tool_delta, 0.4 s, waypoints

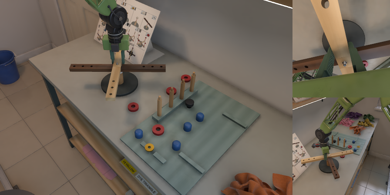R -144 673 940, -1 100 0, 100 1 -5, 35. Base. Camera 773, -1 69 72, 100 2 0

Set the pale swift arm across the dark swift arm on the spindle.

R500500506500500500493 B500500500
